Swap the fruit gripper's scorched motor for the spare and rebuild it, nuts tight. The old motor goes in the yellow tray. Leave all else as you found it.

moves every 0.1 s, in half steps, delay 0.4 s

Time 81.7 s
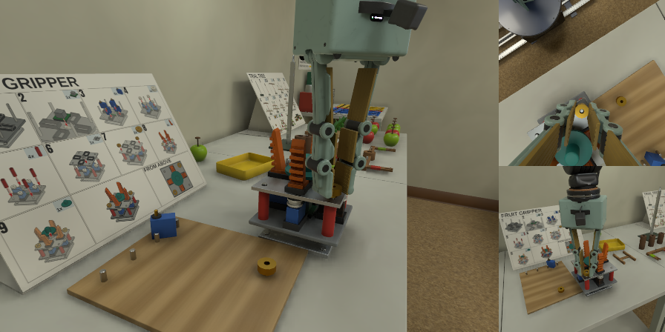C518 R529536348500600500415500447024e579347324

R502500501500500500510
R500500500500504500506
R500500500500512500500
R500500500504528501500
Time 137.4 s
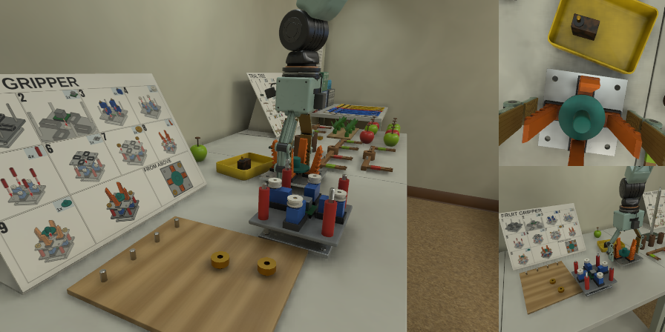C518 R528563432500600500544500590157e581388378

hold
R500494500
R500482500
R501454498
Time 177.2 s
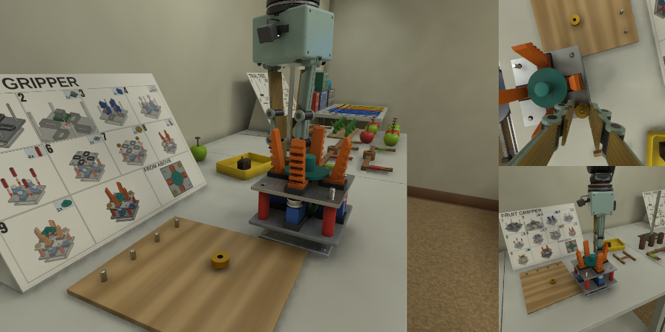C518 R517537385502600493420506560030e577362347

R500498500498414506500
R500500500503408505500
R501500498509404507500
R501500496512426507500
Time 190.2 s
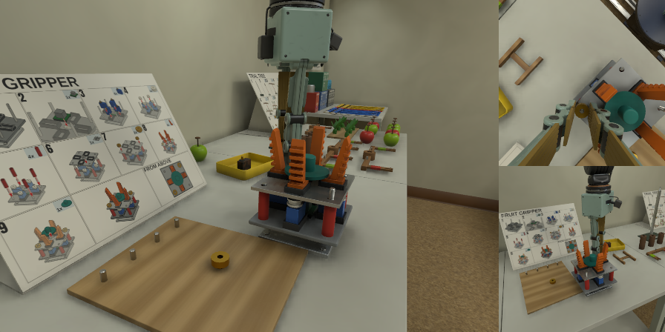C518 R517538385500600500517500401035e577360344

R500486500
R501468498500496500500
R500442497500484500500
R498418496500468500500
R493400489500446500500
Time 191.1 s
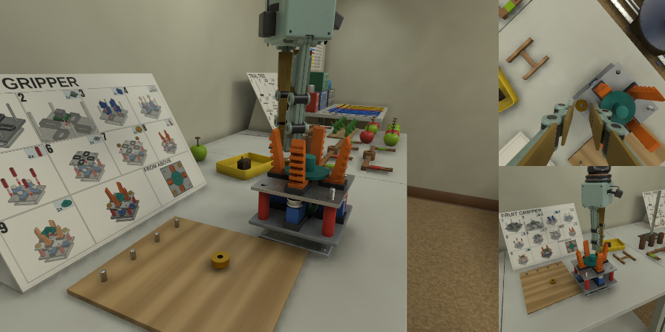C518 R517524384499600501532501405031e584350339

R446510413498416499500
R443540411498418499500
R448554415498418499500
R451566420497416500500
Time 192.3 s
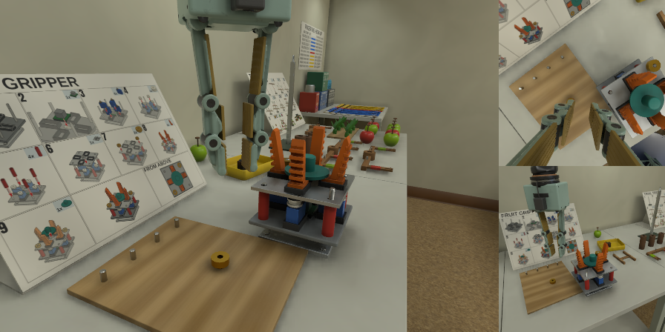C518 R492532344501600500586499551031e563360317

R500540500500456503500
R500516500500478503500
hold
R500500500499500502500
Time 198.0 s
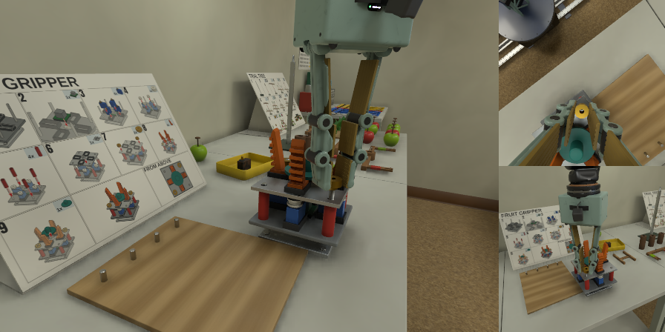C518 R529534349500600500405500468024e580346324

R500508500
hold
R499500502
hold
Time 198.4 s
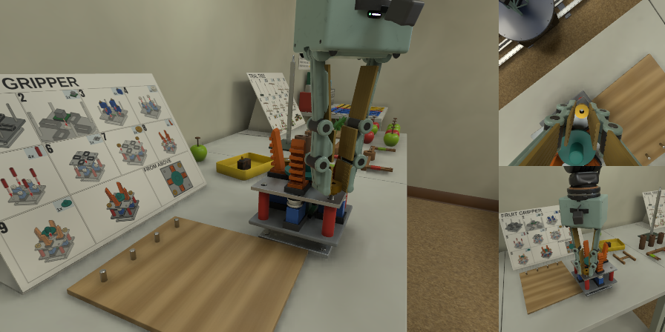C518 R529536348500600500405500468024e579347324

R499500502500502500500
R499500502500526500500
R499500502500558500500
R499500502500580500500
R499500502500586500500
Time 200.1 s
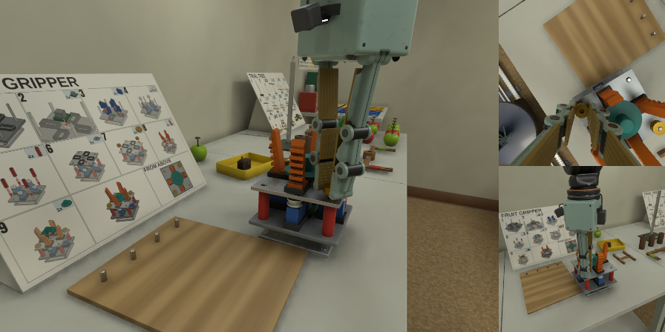C518 R529536348500600500473500596024e579347324

R499500502500588500500
R499500502500588500500
R499500502500588500500
R499500502500588500500
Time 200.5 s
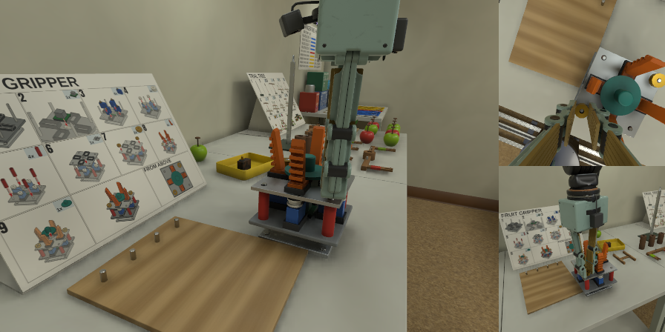C518 R529536348500600500534500594024e579347324

R499500502500588500500
R499500502500588500500
R499500502500588500500
R499500502500588500500
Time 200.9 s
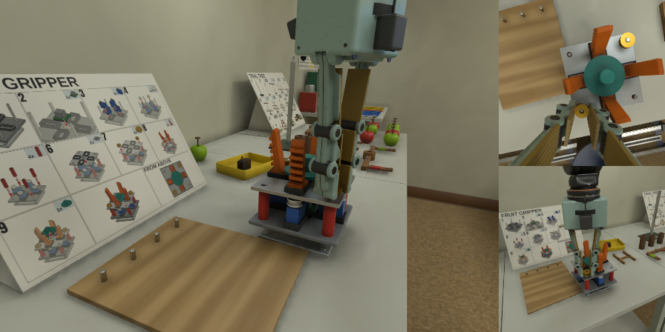C518 R529536348500600500583500556024e579347325

R499500502500588500500
R499500502500588500500
R499500502500586500500
R499500502500586500500
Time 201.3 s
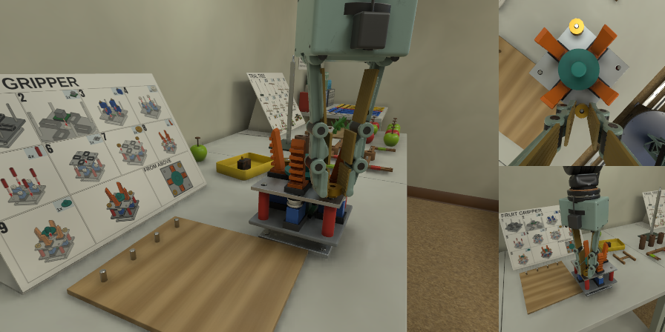C518 R529536348500600500600500497024e579347325

R499500502500586500500
R499500502500584500500
R499500502500584500500
R499500502501584498500
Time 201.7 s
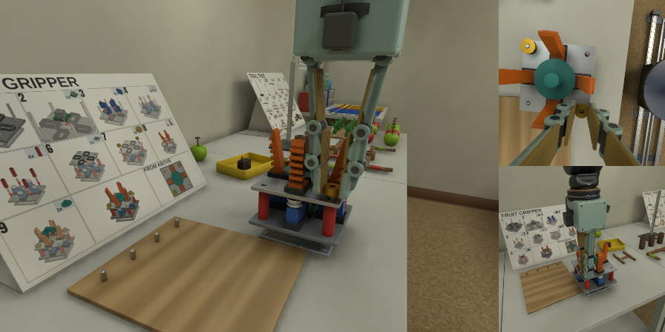C518 R529536348500600499580500439024e579347325

R499500502500584500500
R499500502500566500500
R499500502502534501500
R499500502500510500500
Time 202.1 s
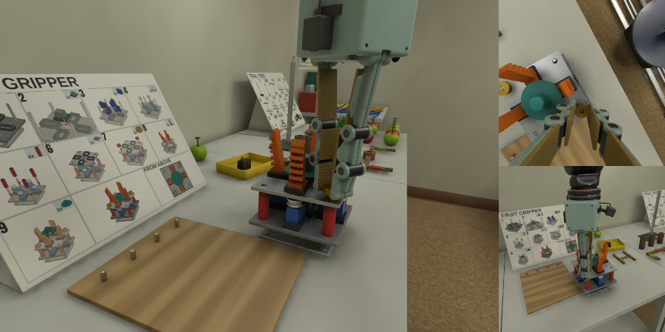C518 R529536348500600500531500405024e579347325

hold
hold
hold
R499500502502496501510
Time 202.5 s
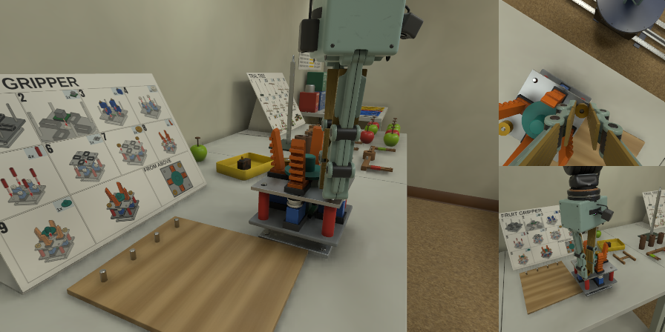C518 R529536348500600500494500400024e579347325

R500500500503486500506
R501500498509452502500
R501502498513418503500
R501500496513404500500
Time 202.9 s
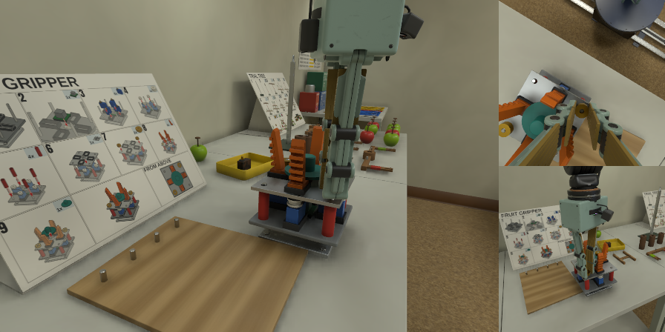C518 R529536348500600499494499400024e579347325

R498500499508410496500
R501500498502416494500
R503500500501416493500
R500500500502414494500
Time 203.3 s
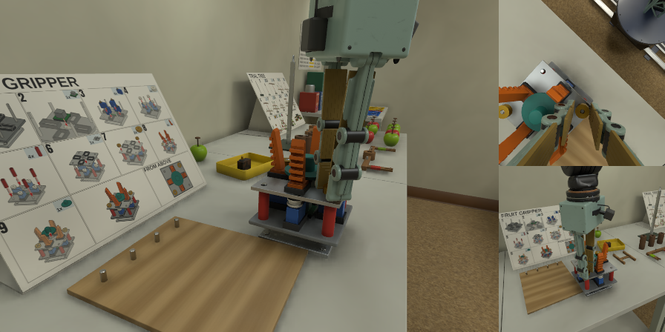C518 R529536348498600505534506406030e579346322

R498500499502414494500
R500500500502414494500
R502500501502414494500
R500500500502414494500
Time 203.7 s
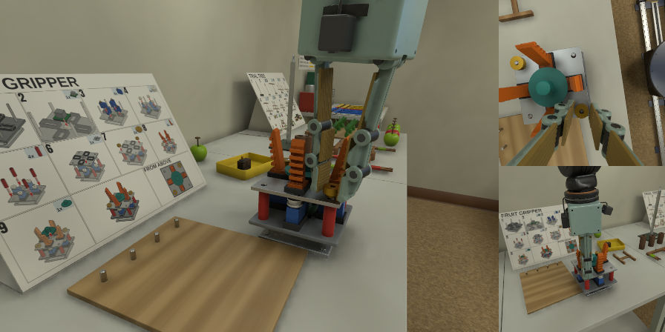C518 R529536348498600506583505444030e579346321

R500500500502414494500
R500500500502414494500
R500500500502416494500
R500500500502414494500
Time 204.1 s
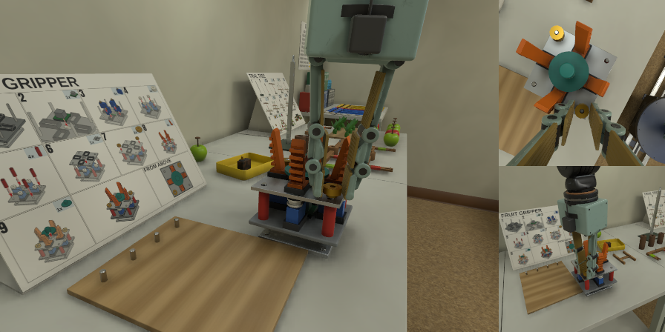C518 R529536348498600507600502503030e579346321

R500500500501414493500
R502500501501414493500
R499500502501416496500
R500500500501414496500
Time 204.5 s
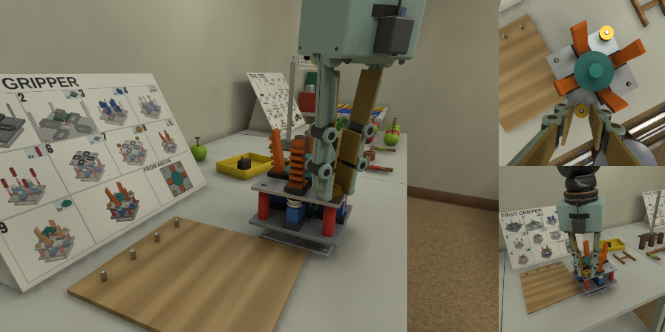C518 R529536348498600507580498560030e579346321

R500500500502414494500
R500500500502414494500
R498500499502416494500
R500498500502414494500
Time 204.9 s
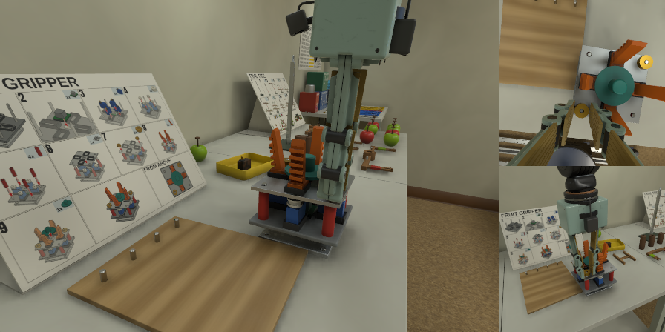C518 R529536348498600506529495595030e579346321

R500500500502414494500
R500502500501414496500
R500500500501416496500
R500500500502418494500
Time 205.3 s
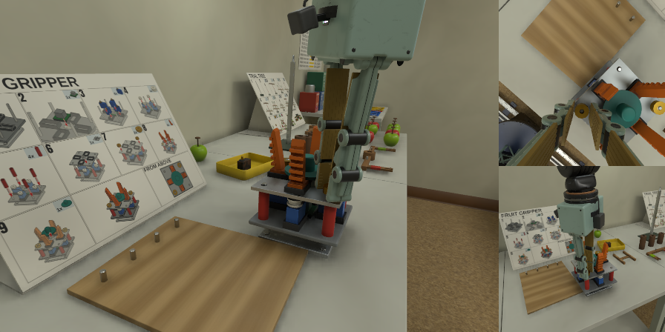C518 R529536348498600507468493594030e579346321

R500500500502418494500
R500500500502416494500
R502500501502414494500
R500500500502416494500
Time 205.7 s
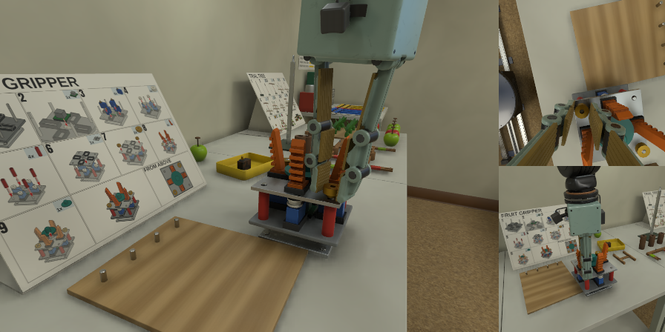C518 R529536348498600507419494558030e579346321

R500500500501418496500
R500500500498426496500
R499500502495438496500
R499500502491446495500
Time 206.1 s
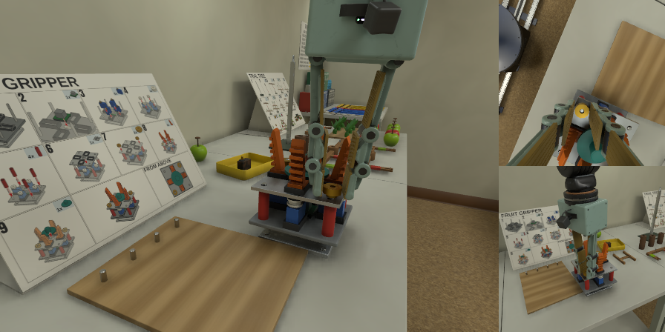C518 R529536348498600507400498501030e578346321

R499500502491448495500
R499500502493460497500
R500500500
hold
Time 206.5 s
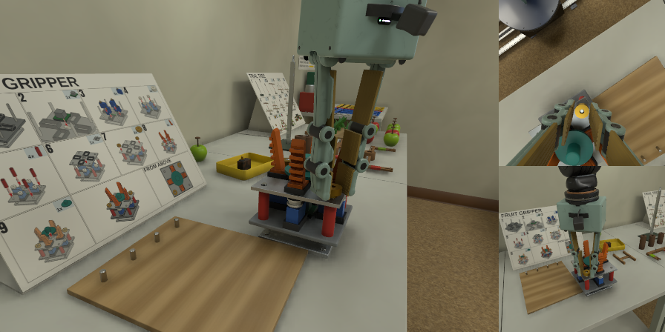C518 R529536348498600504412500453030e579347323

hold
R500500500500502500470
R500500500500504500500
R500500500500512500500
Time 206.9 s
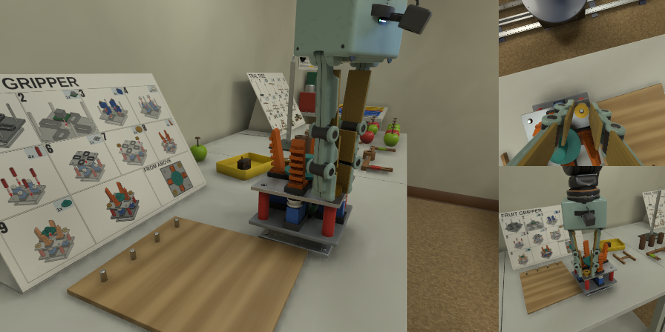C518 R529536348500600500425500434030e579347325

R500500500500538500500
R500500500500566500500
R500500500500582500500
R500500500500586500500
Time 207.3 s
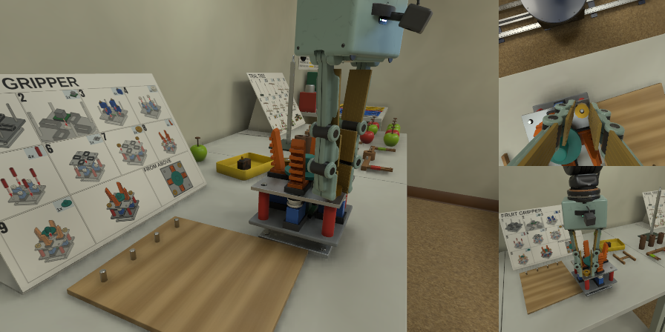C518 R529536348500600500424500436024e579347325

R500500500500586500500
R500500500500584500500
R500500500500584500500
R500500500500584500500
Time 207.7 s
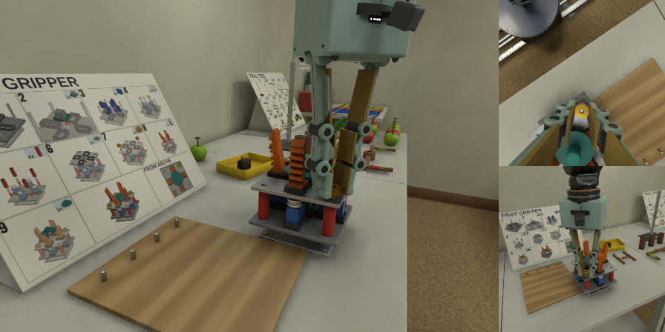C518 R529536348500600500403500478024e579347325

R500500500500584500500
R500500500500584500500
R500500500500586500500
R500500500500586500500
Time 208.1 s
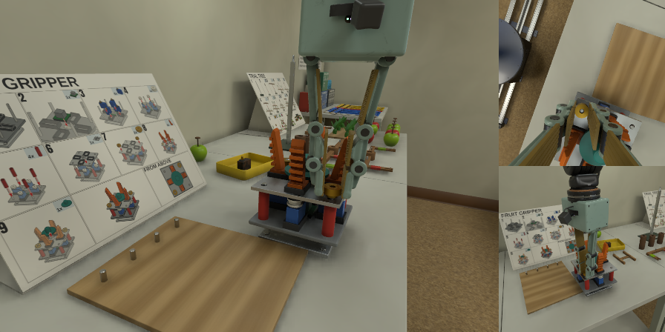C518 R529536348500600500407500538024e579347325

R500500500500586500500
R500500500500586500500
R500500500500586500500
R500500500500586500500
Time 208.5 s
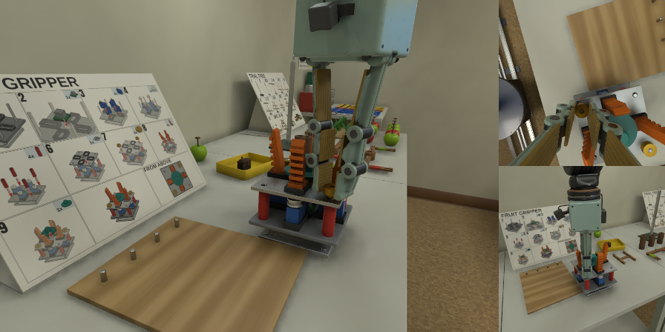C518 R529536348500600500446500584024e579347325

R500500500500586500500
R500500500500586500500
R500500500500586500500
R500500500500586500500
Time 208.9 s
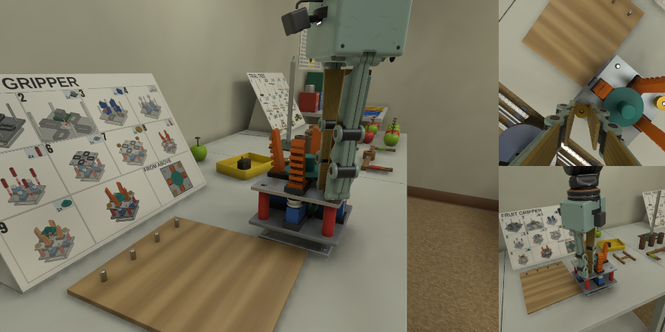C518 R529536348500600500506500600024e579347324

R500500500500586500500
R500500500500586500500
R500500500500586500500
R500500500500586500500
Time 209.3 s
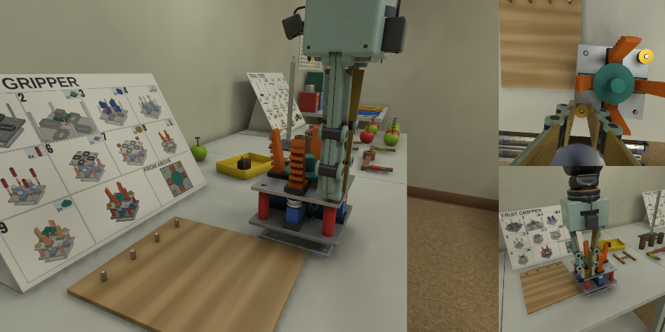C518 R529536348500600500563500578024e579347324

R500500500500586500500
R500500500500586500500
R500500500500586500500
R500500500500588500500
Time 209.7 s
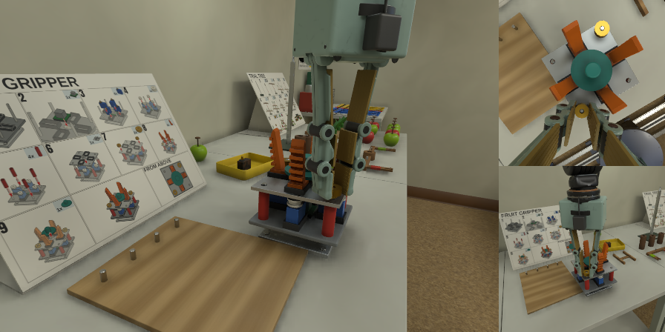C518 R529536348500600500596500526024e579347324

R500500500500586500500
R500500500500586500500
R500500500500586500500
R500500500500586500500
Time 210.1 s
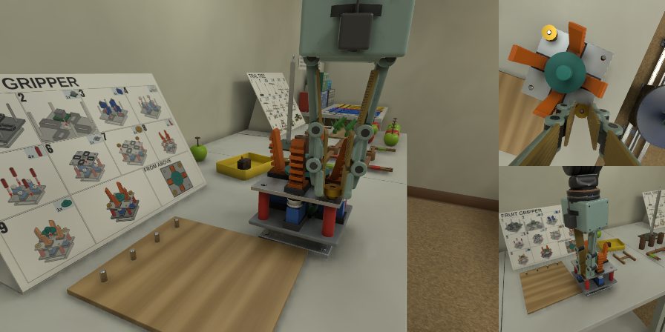C518 R529536348500600500594500465024e579347324

R500500500500586500500
R500500500500586500500
R500500500500584500500
R500500500500558500500
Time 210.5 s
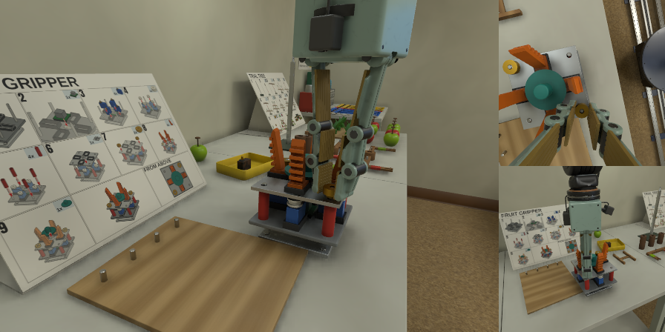C518 R529536348500600500555500417024e579347325

R500500500500526500500
hold
hold
R500500500500496500510
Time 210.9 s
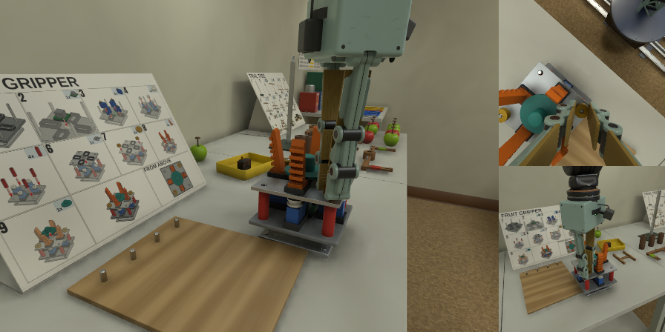C518 R529537348500600500498500400024e579348325

R500500500502484501506
R501500498509450502500
R501500498514416501500
R501500496511406499500
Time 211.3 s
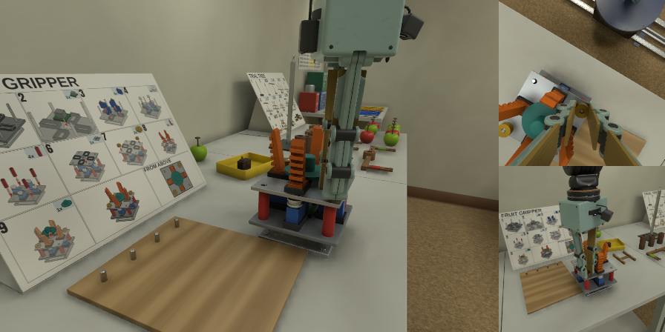C518 R529537348500600500493500400024e579348325

R500500497505410497500
R500500500502416494500
R502500501502418494500
R500502500502418494500
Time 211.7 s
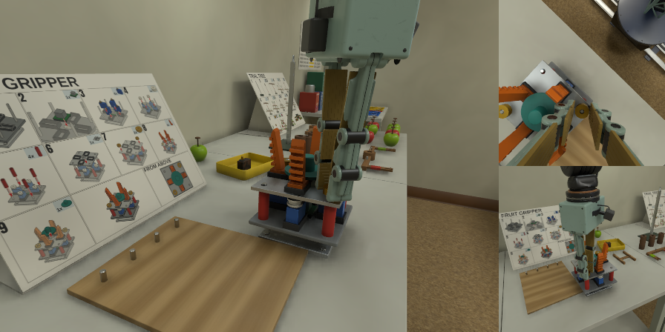C518 R529537348498600506534506406030e579346322

R500502500501416496500
R500500500501414496500
R502498501502414494500
R500500500502414494500
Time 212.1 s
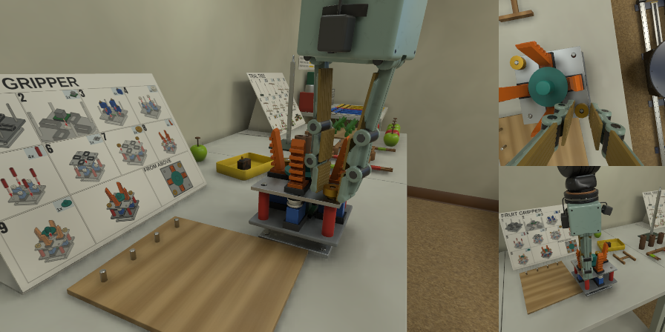C518 R529537348498600506582505443030e578346321

R500500500502416494500
R500500500502416494500
R500500500502414494500
R500500500502414494500
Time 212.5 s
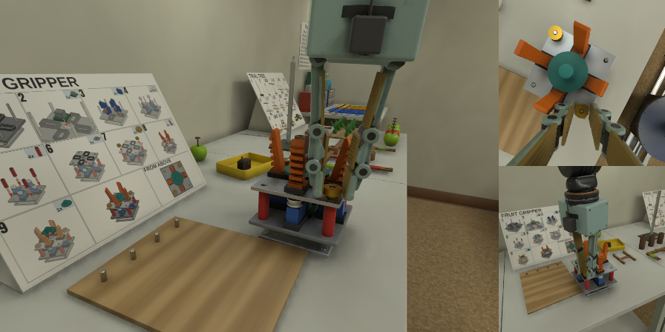C518 R529536348498600506600502502030e579346321

R500500500502414494500
R500500500502414494500
R500500500502414494500
R500500500502414494500
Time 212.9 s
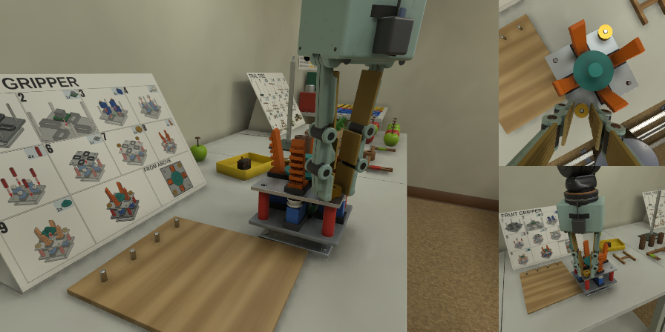C518 R529537348498600507580498560030e578346321

R500500500502414494500
R500500500502414494500
R500500500501416496500
R500500500501416496500
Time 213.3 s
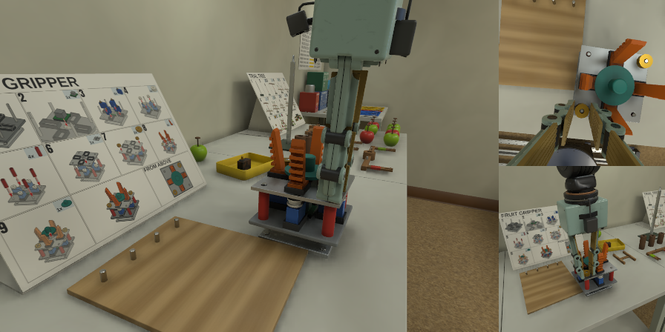C518 R529537348498600507530494595030e578346321

R500500500502414494500
R500500500502414494500
R500500500502416494500
R500500500502418494500
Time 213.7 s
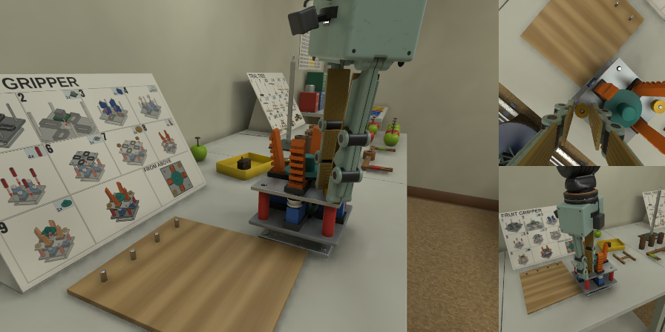C518 R529537348497600507469493595030e579346321

R500500500502418494500
R500500500502418494500
R500500500502418494500
R500500500502416494500
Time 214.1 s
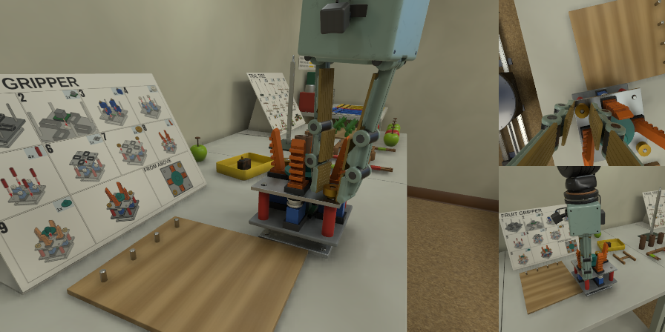C518 R529537348498600507420494559030e578346321

R500500500501418496500
R499500502498424496500
R500500500495436496500
R502500501494444495500
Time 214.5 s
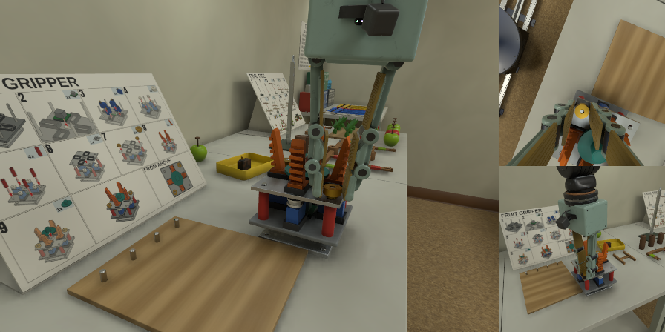C518 R529537348498600507400498504030e578346321

R499500502491448495500
R499500502491458495500
R499500502494478498500
hold
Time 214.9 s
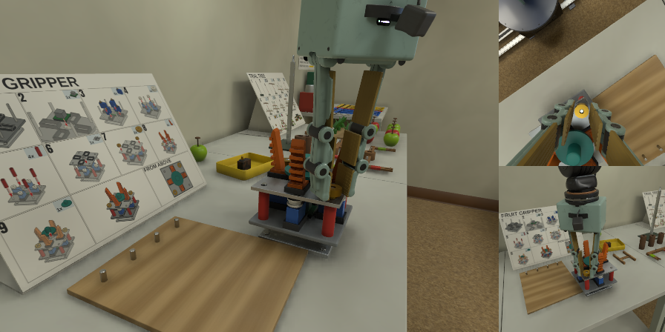C518 R529537348498600504411500454030e579347323

hold
hold
R500500500502504501470
R500500500502512501500
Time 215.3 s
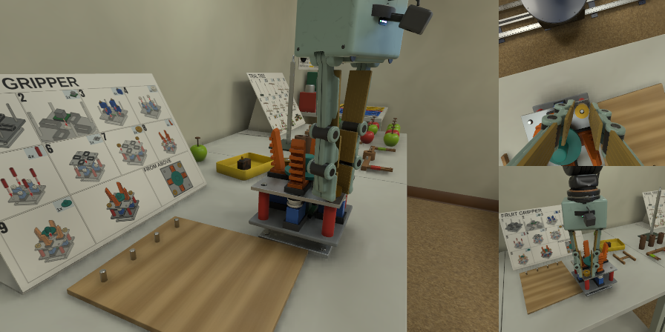C518 R529537348500600500425500434030e579348325

R500500500500540500500
R500500500500570500500
R500500500500584500500
R500500500500586500500
